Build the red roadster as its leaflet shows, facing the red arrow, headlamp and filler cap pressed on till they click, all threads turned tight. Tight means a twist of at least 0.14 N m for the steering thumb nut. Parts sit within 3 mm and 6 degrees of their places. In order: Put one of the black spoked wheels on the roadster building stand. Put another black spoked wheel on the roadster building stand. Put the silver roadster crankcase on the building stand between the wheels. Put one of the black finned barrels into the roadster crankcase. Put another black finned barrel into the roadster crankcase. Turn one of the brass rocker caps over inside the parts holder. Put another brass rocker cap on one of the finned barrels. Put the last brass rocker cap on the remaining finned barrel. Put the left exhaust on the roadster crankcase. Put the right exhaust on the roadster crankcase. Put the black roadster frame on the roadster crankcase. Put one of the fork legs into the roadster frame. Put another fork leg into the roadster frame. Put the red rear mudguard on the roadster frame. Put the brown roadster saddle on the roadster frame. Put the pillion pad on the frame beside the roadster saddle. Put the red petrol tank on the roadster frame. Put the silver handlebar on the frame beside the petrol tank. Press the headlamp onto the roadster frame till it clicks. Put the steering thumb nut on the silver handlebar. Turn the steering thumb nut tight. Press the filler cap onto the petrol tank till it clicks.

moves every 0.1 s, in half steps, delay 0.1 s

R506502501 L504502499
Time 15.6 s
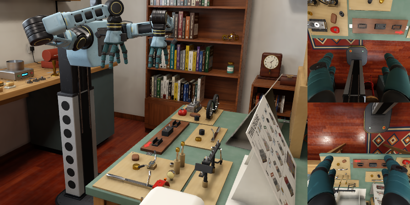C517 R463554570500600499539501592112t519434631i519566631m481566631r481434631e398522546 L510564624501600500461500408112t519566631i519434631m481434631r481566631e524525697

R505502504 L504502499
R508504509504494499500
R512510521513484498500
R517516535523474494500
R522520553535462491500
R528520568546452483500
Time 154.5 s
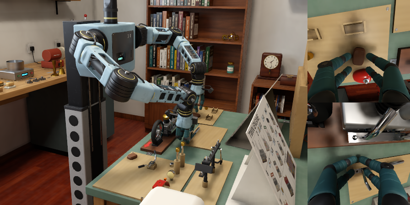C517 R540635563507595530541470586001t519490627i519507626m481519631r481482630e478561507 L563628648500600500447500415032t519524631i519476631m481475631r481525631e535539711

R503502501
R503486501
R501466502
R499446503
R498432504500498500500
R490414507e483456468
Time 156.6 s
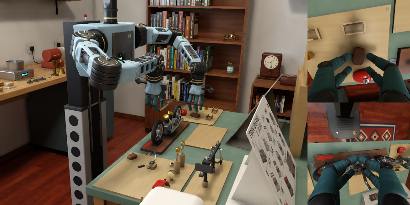C517 R507605575506595532540469586000t519490628i519506626m481519631r481482630e467549495 L563627648500600500447500415032t519524631i519476631m481475631r481525631e535539711

R499584503
R501568502
R503546501
R503526501500500500500
hold
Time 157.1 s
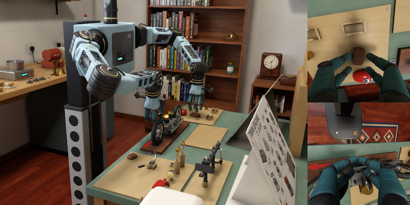C517 R506619575505595532540469586000t519490628i519506626m481519631r481482630e465556496 L563628648500600500447500415032t519524631i519476631m481475631r481525631e535539711

hold
hold
hold
hold
hold
R502500503
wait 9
R503502501499502503500
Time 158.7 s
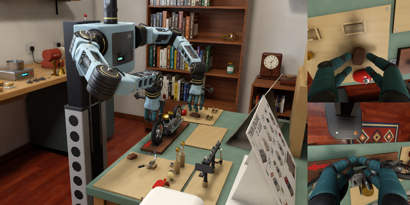C517 R506619576505595532540469586000t519490628i519506626m481519631r481482630e465557496 L563628648500600500447500415032t519524631i519476631m481475631r481525631e535539711

R503504501
R503506501
R503510501
R503516501
R503520501
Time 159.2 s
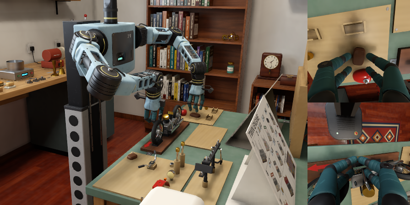C517 R506620575504595532541469586000t519490628i519506626m481519631r481482630e465557496 L563628648500600500447500415032t519524631i519476631m481475631r481525631e535539711

R504522502
R504522502
R502520503e484496491
R501518502
R503514501
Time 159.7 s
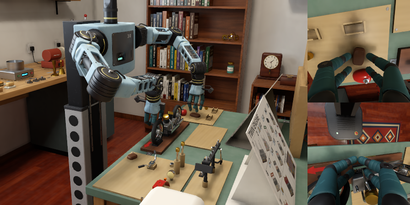C517 R506624576504595532541469586000t519490628i519506626m481519631r481482630e465558497 L563628648500600500447500415032t519524631i519476631m481475631r481525631e535539711

R503510501
hold
hold
hold
hold
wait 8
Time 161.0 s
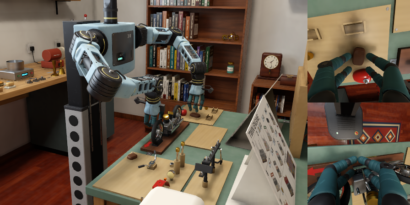C517 R506625575504595532541469586000t519490628i519506626m481519631r481482630e465558497 L563628648500600500447500415032t519524631i519476631m481475631r481525631e535539711

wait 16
Rt500499500i500501501m500487495r500512496
Rt500494502i500508503m500494498r500505498
Rt500488503i500515505m500502500r500497500
R504500502t500487503i500517504m500505500r500494501
R504484502i500513503m500505500r500494501
R504466502r500495501
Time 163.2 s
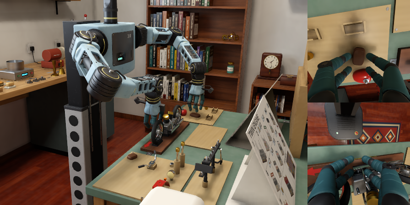C517 R506625575504595532541469586021t519480630i519517630m481521631r481479630e465558497 L563628648500600500447500415032t519524631i519476631m481475631r481525631e535539711

R503450501r500498500
R501442502
R503438501
R505438497
R511440488498506501500
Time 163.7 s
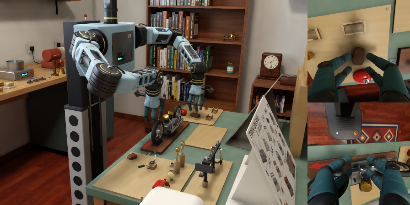C517 R506615575505595532541469586032t519476631i519524631m481525631r481476631e466555496 L563628648500600500447500415032t519524631i519476631m481475631r481525631e535539711

R518444470497514502500
R534450443493530505500
R550454410492546506500
R563456384490560507500
R571456364488568508500e436456471
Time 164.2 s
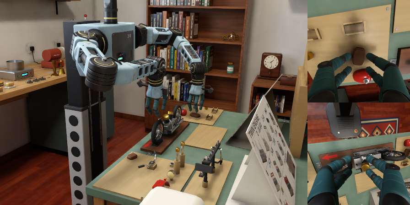C517 R510604568507596528552472581033t519476631i519524631m481525631r481476631e463548493 L563628648500600500447500415032t519524631i519476631m481475631r481525631e535539711

R577456355487574509500
R581460350485576510500
R581470347485578510500
R582482344485578510500
R584500343489578512500
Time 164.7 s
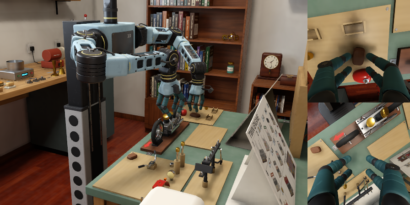C517 R524595539512598516585482549033t519476631i519524631m481525631r481476631e457542490 L563627648500600500447500415032t519524631i519476631m481475631r481525631e535539711

R584512343490578514500
R584528343493578515500e531496510
R582538344493576515500 Le509494492
R578542349493574515500
R575542359492570513500
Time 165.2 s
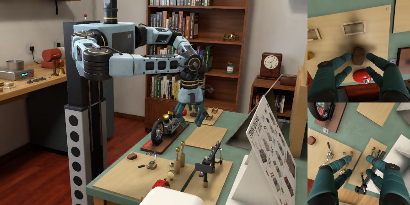C517 R540597508507600506600493500033t519476631i519524631m481525631r481476631e463540492 L563628648500600500447500415032t519524631i519476631m481475631r481525631e535539711

R563538379492560510500
R549536405494548509500
R531536440495530506500
R519538468495516503500
R510532486
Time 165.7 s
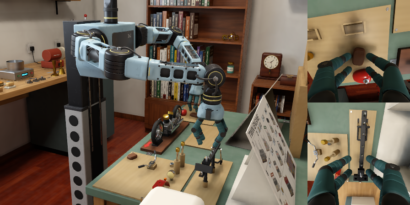C517 R551603486501600502593500464033t519476631i519524631m481525631r481476631e478542500 L563628648500600500447500415032t519524631i519476631m481475631r481525631e535538710

hold
hold
hold
hold
hold
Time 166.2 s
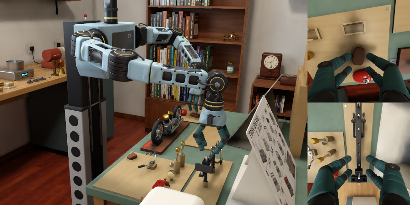C517 R552607483500600500591500459033t519476631i519524631m481525631r481476631e480543502 L563627648500600500447500415032t519524631i519476631m481475631r481525631e535538710

hold
R502520503t500505500i500495500m500496500r500504500
R502536503
R502550503m500496500r500504500
R504554502t500501500i500499500m500499500r500501500
R502548503t500501500i500498500m500498500r500502500
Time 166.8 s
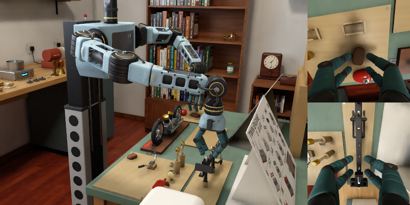C517 R552611483500600500591500459024t519480631i519520631m481522631r481479631e480545503 L563628648500600500447500415032t519524631i519476631m481475631r481525631e535538710

R501538502i500499500
R502524503497502499500t500501500i500498500
Rt500501500i500498500m500498500r500502500
Rt500499500i500501500m500499500r500500501
R501504502500500500500t500499500i500501500
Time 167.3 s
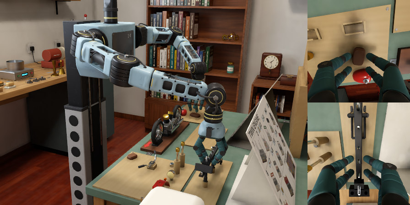C517 R552618484500600500591500459020t519482631i519518631m481519631r481481631e481548504 L563628648500600500447500415032t519524631i519476631m481475631r481525631e535538710

hold
hold
R503502501t500504500i500495500m500496500r500506499
hold
Rt500504500r500506499
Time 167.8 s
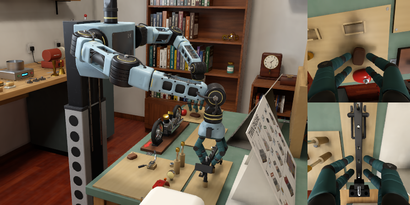C517 R552618483500600500591500459019t519482631i519517631m481518631r481483631e481548504 L563628648500600500447500415032t519524631i519476631m481475631r481525631e535538710

Rt500505500i500495500m500496500r500505500
Ri500495500m500496500r500504500
Rt500505500i500499500r500499500
Rt500504498i500492497m500494498r500507497
Rt500514493i500478489m500480490r500522489
Rt500522487i500466478m500468480r500534479
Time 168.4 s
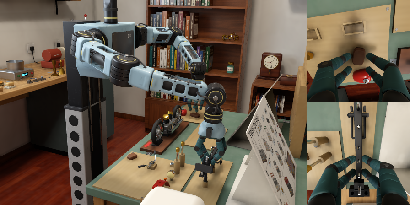C517 R552618483500600500591500459010t519487631i519513631m481514631r481487631e481548504 L563628648500600500447500415032t519524631i519476631m481475631r481525631e535538710

Rt500524486i500463475m500465477r500536476
R501498502t500522487
R501486502r500534477
R501470504
R497458514
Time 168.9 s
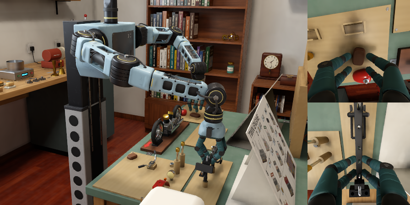C517 R553617483500600500591500459007t519489630i519512631m481513630r481489630e481548504 L563628648500600500447500415032t519524631i519476631m481475631r481525631e535538710

R492452527
R484448555
R476444582
R467442608e449476462
R462440621e453476467
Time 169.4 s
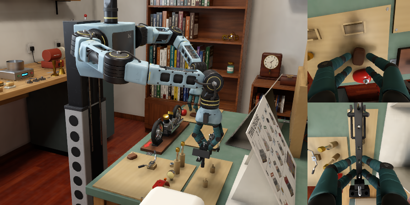C517 R550608492500600499591499459007t519489629i519512631m481513630r481489630e476545499 L563628648500600500447500415032t519524631i519476631m481475631r481525631e535538711

R459444630e463478474
R457450634e466484479
R458458636e479490488
R456466637e487490492
R457470639
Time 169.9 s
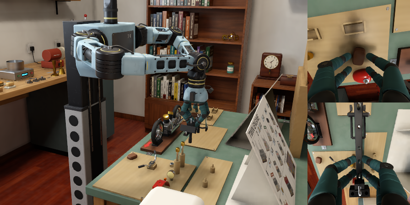C517 R541597517501600499591499459007t519489629i519512631m481513630r481489630e471540495 L563628648500600500447500415032t519524631i519476631m481475631r481525631e535539711

R457476642
R457478642
R456480644
R456480644
R456482644t500521489i500464475m500465477
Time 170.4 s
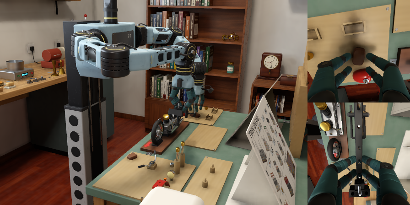C517 R532592544501600499591499459007t519489629i519512631m481513630r481489630e475539498 L563628648500600500447500415032t519524631i519476631m481475631r481525631e535538710

R457482642e540496530
R457482639e546492539
R461484627
R467488610
R477502579
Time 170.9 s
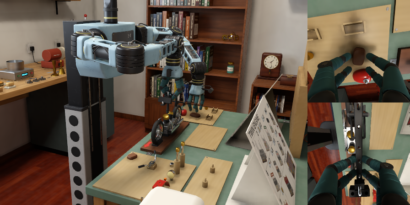C517 R523588570500600499591499459007t519489630i519512631m481513630r481489630e486538507 L563628648500600500447500415032t519524631i519476631m481475631r481525631e535538710

R486514551
R495518525
hold
hold
hold
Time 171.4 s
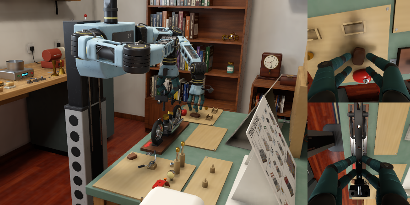C517 R521590578500600500591500459007t519489630i519512631m481513630r481489630e491539512 L563628648500600500447500415032t519524631i519476631m481475631r481525631e535538710

hold
R501514502499500498500
R501528502497500495500
R501546502
R504556502
R504556502
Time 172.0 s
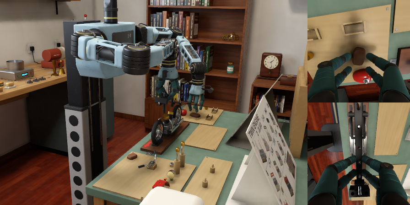C517 R521593578502600498591498459007t519489630i519512631m481513630r481489630e491541512 L563628648500600500447500415032t519524631i519476631m481475631r481525631e535538710

R503550501
R503536501
R503520501
hold
hold
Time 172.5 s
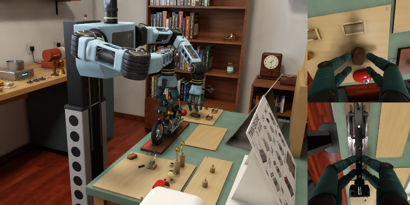C517 R521602578502600498591497459007t519489630i519512631m481513630r481489630e490545512 L563628648500600500447500415032t519524631i519476631m481475631r481525631e535538710

hold
R504504502
Ri500464474m500465475
R504508502
R503514501
R503522501
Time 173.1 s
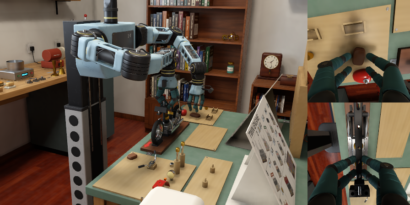C517 R521602579502600498591497459007t519489630i519512630m481512630r481489630e490545512 L563628648500600500447500415032t519524631i519476631m481475631r481525631e535538710

R503526501
R504524502
R504518502
hold
hold
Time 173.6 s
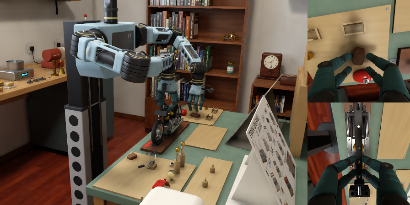C517 R521606578502600498591497459007t519489630i519512630m481512630r481489630e490547513 L563628648500600500447500415032t519524631i519476631m481475631r481525631e535538710

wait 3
R504504502
hold
hold
R504506502t500511496i500480490m500480491r500519491
Rt501500500i500500501m500500501r500499500
Rt500498500i500502500m500502500r500498500
R504502502t500496500i500504500m500504500r500496500
R503488501t500496500i500504499m500504499r500496500
R503468501e489476481
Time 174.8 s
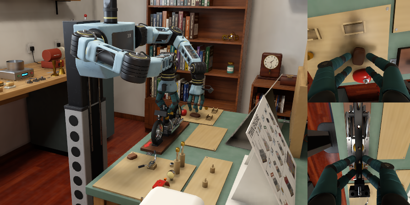C517 R521607579502600498591497459013t519486630i519515631m481515631r481486631e490548513 L563628648500600500447500415032t519524631i519476631m481475631r481525631e535538710

R503452498t500497500i500503500m500502500r500496500
R504444492498498501500m500502500
R509442477496486501500t500498500i500502500r500497500
R513444459494472502500t500498501m500502501
R519448429491454504500
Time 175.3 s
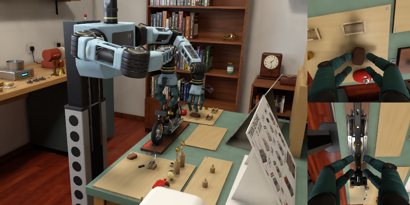C517 R521598577503600498592497460021t519482630i519519631m481519630r481481631e490542511 L563628648500600500447500415032t519524631i519476631m481475631r481525631e535538710

R525454398488438504500
R529464380485428503500
R529474373484424501500
R530484370483422500500
R530492368482418498500
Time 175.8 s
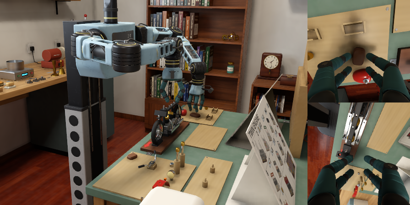C517 R525589558504600492600496499024t519480631i519520631m481520631r481480631e482536503 L563627648500600500447500415032t519524631i519476631m481475631r481525631e535538710

R529502366482416498500
R528510364481414496500e405494447
R528522364481416496500e401496452
R527534367483418492500
R527554374484420491500
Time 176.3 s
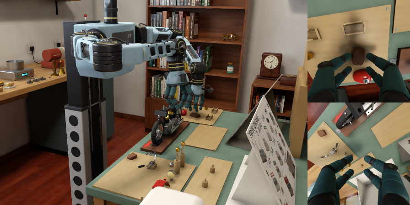C517 R530589532512598485585497553024t519480631i519520631m481520631r481480631e467535493 L563628648500600500447500415032t519524631i519476631m481475631r481525631e535538710

R525568381486422490500
R520572399488430489500
R516566421489444491500
R511558449493462493500
R508552473
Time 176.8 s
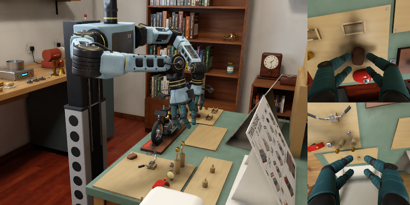C517 R535598511525596486552499586024t519480631i519520631m481520631r481480631e454538488 L563627648500600500447500415032t519524631i519476631m481475631r481525631e535538711

R506538488
hold
hold
hold
hold
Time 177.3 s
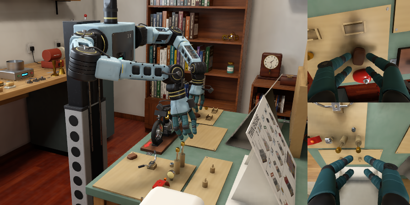C517 R536606506529595487541500591024t519480631i519520631m481520631r481480631e452540488 L563628648500600500447500415032t519524631i519476631m481475631r481525631e535538711

R501516502m500499500
R501528502t500502499i500498500m500497499r500502500
R501538502t500502500m500498500
R501538502m500497499
R501534502t500501500
